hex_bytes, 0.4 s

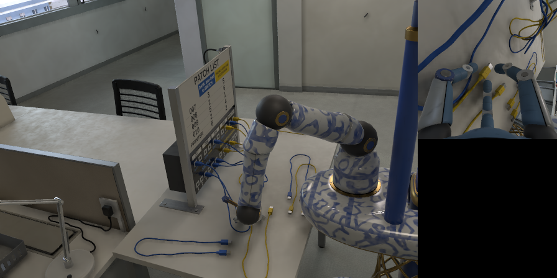R 43 911 1112, 5 62 78, 89 -38 24, 35, tips 0 -28 148, 21 12 147, -21 12 147. Base. Camera 938, -6 47 88, 99 12 0

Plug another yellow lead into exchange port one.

84A7A664C86580C7B7BD280085C7F8800800800800800800800800800
